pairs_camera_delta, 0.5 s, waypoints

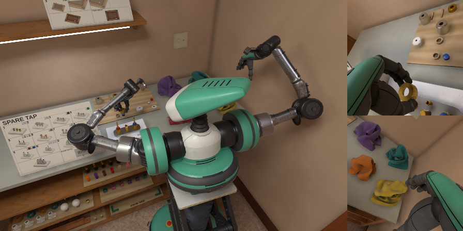R 381 -229 1076, 0 75 66, -30 -63 72, 96, tips 15 -12 123, 21 106 124, 4 106 125, -13 107 122, -28 104 102. L -295 -34 1167, 0 76 66, 91 28 -32, 27, tips 15 -24 124, 25 -65 125, 6 -67 125, -10 -43 56, -22 -42 50. Base. Camera 920, 0 -75 -66

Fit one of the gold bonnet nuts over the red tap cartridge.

R: position x=+1 y=+0 z=+1 rotation rx=+0.0 ry=+0.0 rz=+0.1 thumb thumb_x=+0 thumb_y=+0 thumb_z=+0 | L: position x=+1 y=-1 z=+0 rotation rx=+0.0 ry=+0.0 rz=+0.1 grip=-15 thumb thumb_x=+4 thumb_y=-30 thumb_z=-10 index index_x=-3 index_y=+15 index_z=-5 middle middle_x=-1 middle_y=+14 middle_z=-6 ring ring_x=+0 ring_y=+1 ring_z=+0 little little_x=+0 little_y=+0 little_z=+0 | base forward=-7 left=+7 turn_left=+5.6
